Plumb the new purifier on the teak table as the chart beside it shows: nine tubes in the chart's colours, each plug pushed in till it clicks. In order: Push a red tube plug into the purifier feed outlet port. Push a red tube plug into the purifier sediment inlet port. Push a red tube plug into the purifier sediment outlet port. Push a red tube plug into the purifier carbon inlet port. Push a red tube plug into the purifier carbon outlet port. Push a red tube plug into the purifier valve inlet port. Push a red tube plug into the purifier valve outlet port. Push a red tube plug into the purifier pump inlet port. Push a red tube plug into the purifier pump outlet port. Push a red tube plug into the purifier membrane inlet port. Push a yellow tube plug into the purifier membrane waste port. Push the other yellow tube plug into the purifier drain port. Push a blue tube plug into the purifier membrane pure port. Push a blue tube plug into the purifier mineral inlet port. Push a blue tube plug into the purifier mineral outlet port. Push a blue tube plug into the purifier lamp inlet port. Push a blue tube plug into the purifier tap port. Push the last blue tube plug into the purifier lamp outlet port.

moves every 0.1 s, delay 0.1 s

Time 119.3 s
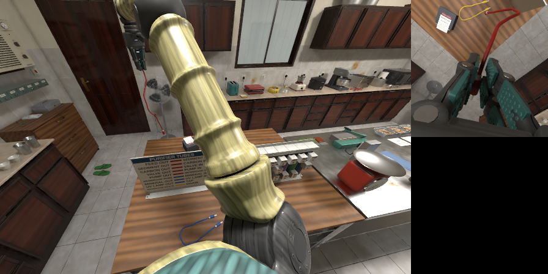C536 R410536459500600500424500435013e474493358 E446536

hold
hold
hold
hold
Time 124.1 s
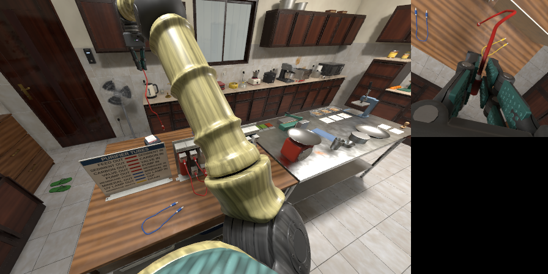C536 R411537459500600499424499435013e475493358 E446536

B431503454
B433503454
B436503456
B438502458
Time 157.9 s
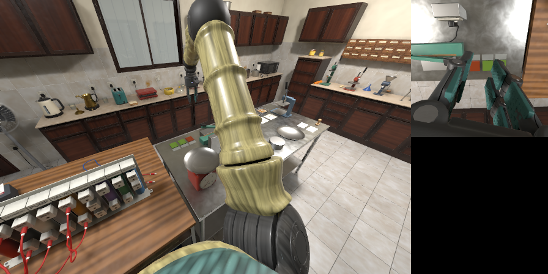C536 R475591484501600499404500471030e502495373 E446536

B500500562
R501499499 B500500558
B500500555
B500500550
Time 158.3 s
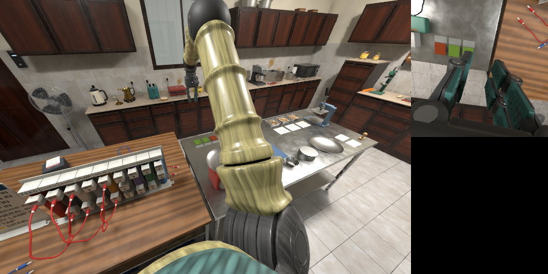C536 R475591484501600499404500471030e506495373 E446536

B500500545
R501499499 B500500541
B500500536
B500500530
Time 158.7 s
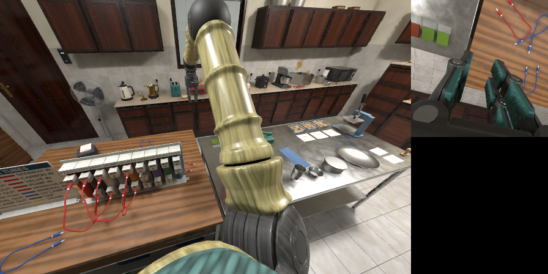C536 R475591484501600500404500471030e503495373 E446536

R501499499 B500500525
B500500520
R501499499 B500500515
R502499499 B500500510
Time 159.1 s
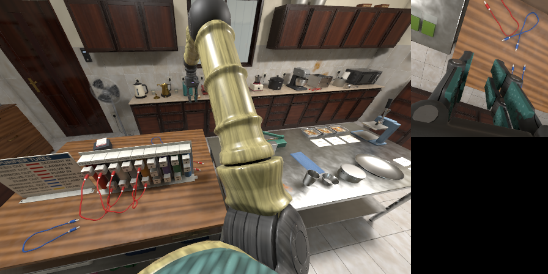C536 R476591484501600500404500471030e503495373 E446536

Re497500499
hold
hold
hold
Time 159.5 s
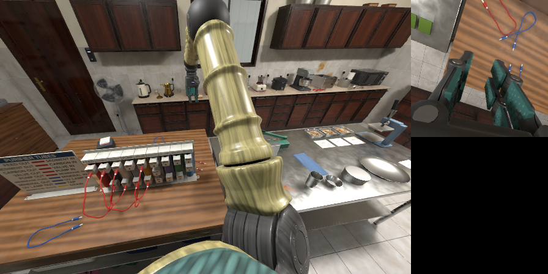C536 R476591484500600500404500471030e502495373 E446536

R501504496500506500500
R502510491499513500500
R503515487498520500500
R504518485498525499500
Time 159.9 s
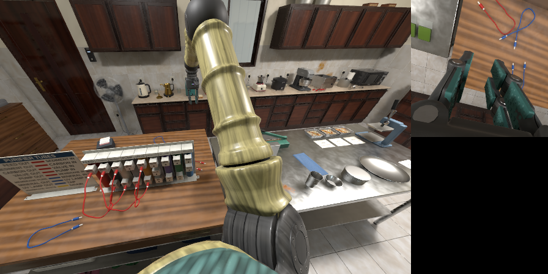C536 R477595481500600498401500489030e499495371 E446536

R505521483497528500500
R505523482497529500500
R506523483497530500500
R506522483497530501500
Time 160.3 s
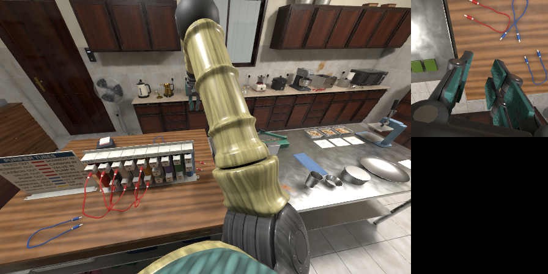C536 R480605474499600494406501534030e493495370 E446536

R505522482498529502500
R506523482498529502500
R504523482498530502500
R504523482498530502500
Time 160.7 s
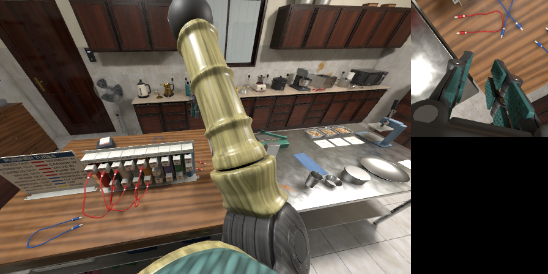C536 R482616467492599493431500572030e489495368 E446536

R506523483498529502500
R506522483498529502500
R506522483499530503500e489501496
R505522482500530503500e490501496
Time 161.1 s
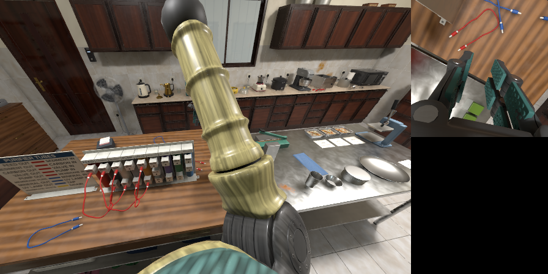C536 R485626459486599495470500595030e485496366 E446536

R505523482500529502500
R506526483500529502500
R508537484500527503500
R510548485500524503500
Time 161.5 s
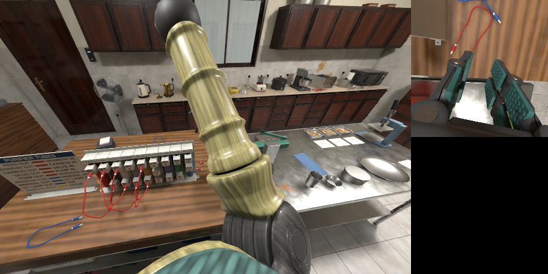C536 R488639452481598503514500599030e483497367 E446536

R512556488500516502500
R510560492501508501500
R508561495501503500500
R507559496e514536531
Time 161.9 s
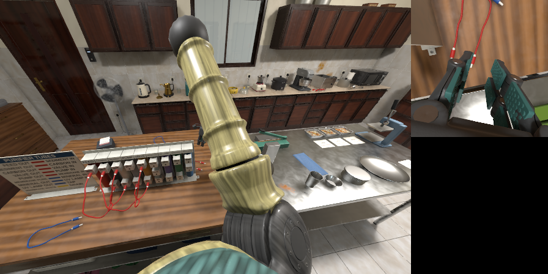C536 R493666448481598506531500595030e489509379 E446536

R503553498e512535527
R499546500
R496536501
R496526501
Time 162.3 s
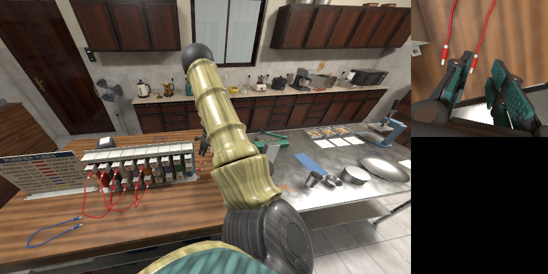C536 R493687448481598506530500595030e493523389 E446536

R497513500
hold
hold
R499498499
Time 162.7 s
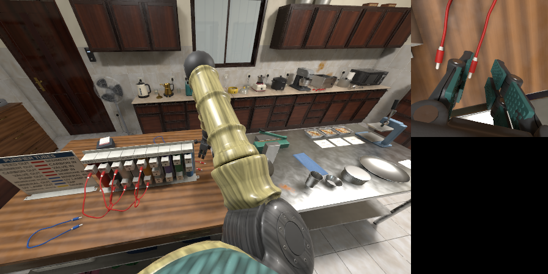C536 R493690448481598506530500595030e494526391 E446536

R498499499
hold
hold
R499499499
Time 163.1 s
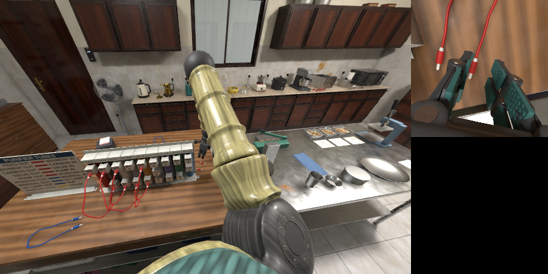C536 R492690448481598506530500595030e494526391 E446536

hold
hold
hold
R499512498500501500496
R496525497
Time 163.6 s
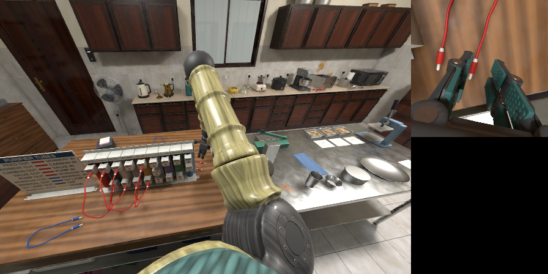C536 R492691448481598506530500595030e494527392 E446536

R494530498500501500500
R494529499
R495524499500501500500
R496517500
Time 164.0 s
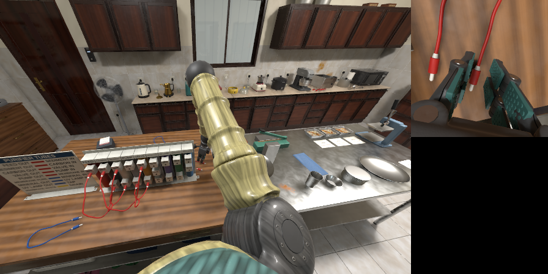C536 R490704447481598506532500595026e494537396 E446536

R498509499
R500502499
hold
hold
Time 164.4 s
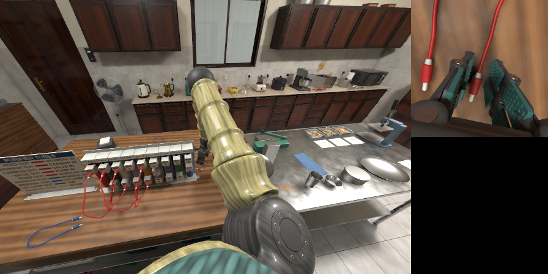C536 R489708448481598506532500595026e495540397 E446536

R500500499500500500474
hold
hold
hold
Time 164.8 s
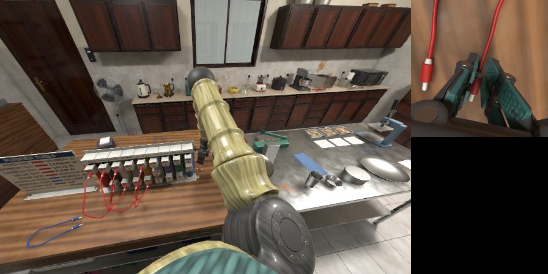C536 R489708448481598506532500595013e495540397 E446536

hold
hold
R500485500
R500469500
R501452499
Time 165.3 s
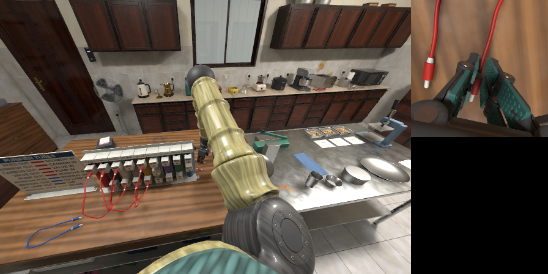C536 R489701447481598506532500595013e494534394 E446536

R502442498
R501435499e483454471
R502434500e481456468
R502434500e482458466
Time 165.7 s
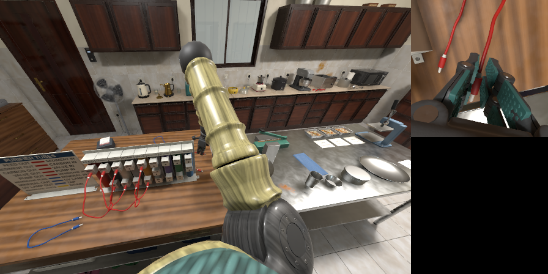C536 R490674448481598507532500595013e489514383 E446536

R502433500499499500500e484460465
R501433500499498500500
R500433500500496499500
R498433499500493499500
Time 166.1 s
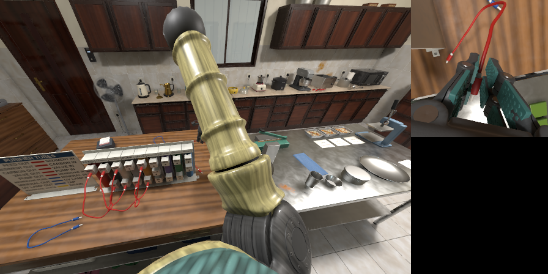C536 R490645448481598506529500596013e485497368 E446536

R497433499499491499500
R497433499499489499500
R495433499499487498500e495476469
R494433499499484498500e497479471
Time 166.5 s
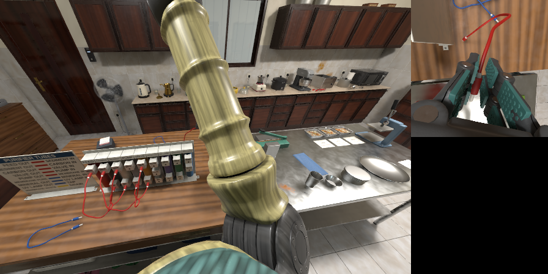C536 R489616448481598503513500599013e483484353 E446536

R492433499499483498500e501480473
R492433499500482498500e505481474
R492433498500481498500e507482476
R492434498500481498500e509483479
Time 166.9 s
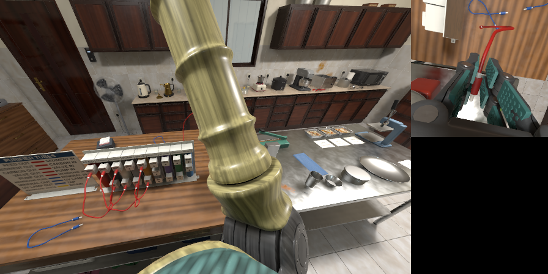C536 R486587447484599498486500599013e485475341 E446536

R492434497500482498500e510484480
R489435491500480498500e510485478
R485438483500479498500e509484474
R481444472500478498500e507483468
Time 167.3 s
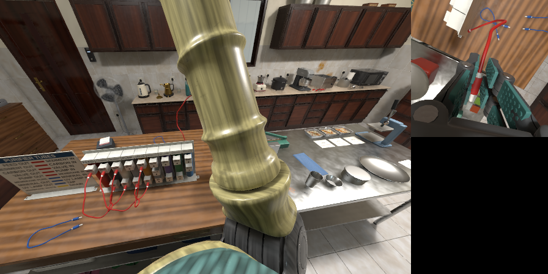C536 R481559443488599495458500591013e489468330 E446536

R477451462500477498500e504483461
R473462453501478499500
R471472447501479499500
R469483443501480498500
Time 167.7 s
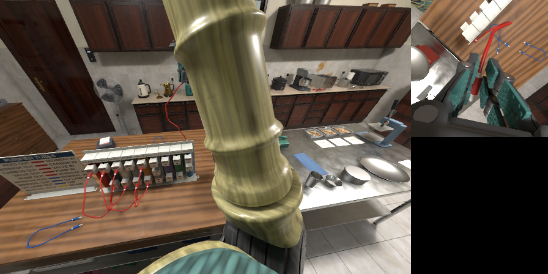C536 R471542424493600494430499572013e491460310 E446536

R468493442500481498500
R466504443500480499500
R466514446501479499500
R466525450501479499500
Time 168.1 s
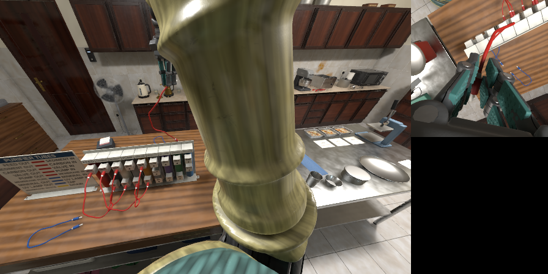C536 R459542402497600494414500551013e491457294 E446536

R466534455501480500500
R466542462501480500500
R468548467501481500500
R469550469501482500500e488504495
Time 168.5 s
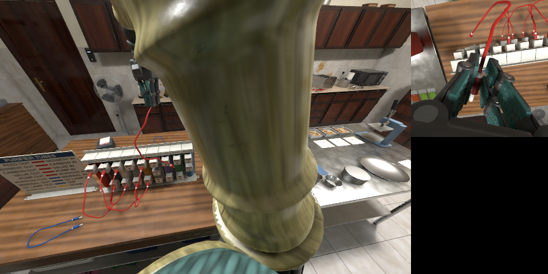C536 R444558383500600496403501522013e489457281 E446536

R470551469501482500500e486505498
R471551470501483501500e487505503
R473552473501484501500
R477557479501487501500
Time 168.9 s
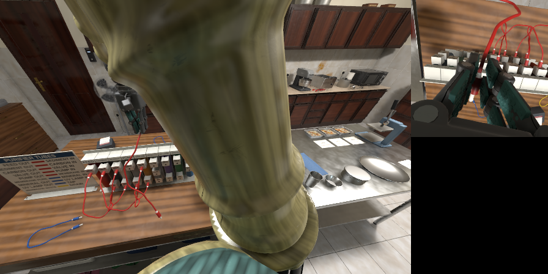C536 R431584368501600499400501493013e481460281 E446536

R481561485501490501500
R486564492501494501500
R491565497500497501500
R492565500
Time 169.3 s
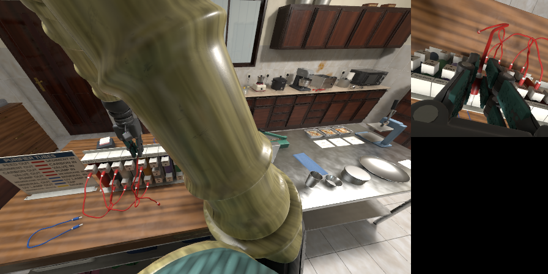C536 R424611364501600499402501482013e469467293 E446536

R488564501499500500500
R476559499496500500500
R464551495493500500500
R454538493491500499500e465535527
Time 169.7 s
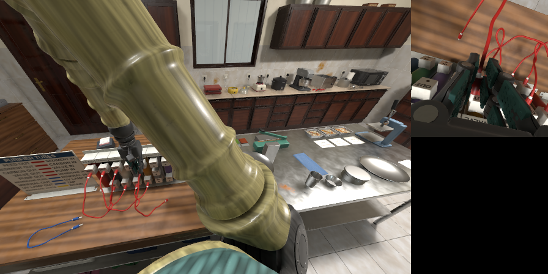C536 R414637362502600493402500482013e454480310 E446536

R450527492490501499500
R457524494491501499500
R469524499494500500500
R484520508497500501500
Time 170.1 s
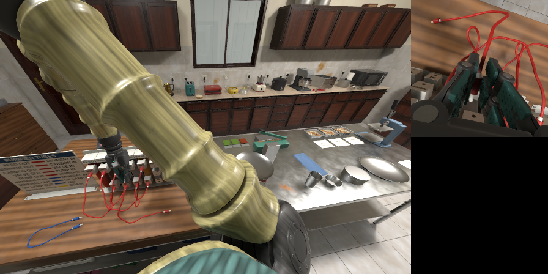C536 R396649360504598481402501482013e441495319 E446536

R494514513
R498507509
hold
hold
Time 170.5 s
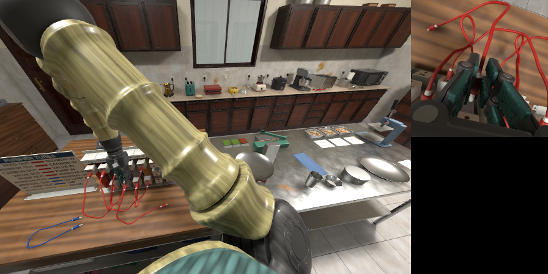C536 R394653363504598480402500482013e440499323 E446536

hold
hold
R501500501
R502500501
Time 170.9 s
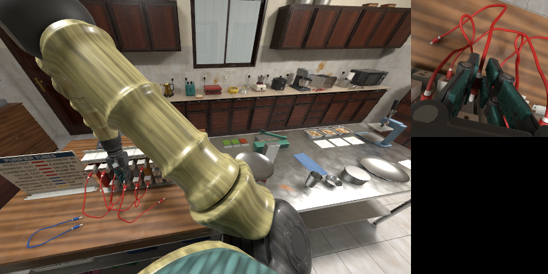C536 R394653363504598480402500482013e440498323 E446536

R503500500
hold
hold
hold
